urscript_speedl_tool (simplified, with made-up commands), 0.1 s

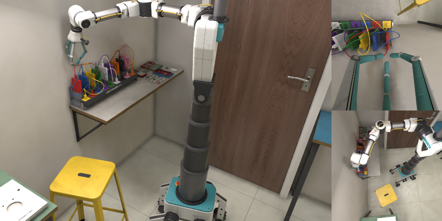R -506 635 1543, -23 96 14, -87 -14 -47, 22, tips 0 -17 199, 15 9 199, -15 9 200. Base. Camera 1737, 2 52 85, 100 -4 0

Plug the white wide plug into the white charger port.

speedl(in_tool([0.019, -0.014, 0.086, 0.00, 0.00, 0.00]), a=5)
rq_move(223)
set_thumb([0.000, 0.000, 0.000])
set_index([0.000, 0.000, 0.000])
set_middle([0.000, 0.000, 0.000])
set_base([0.000, 0.000, 0.00])
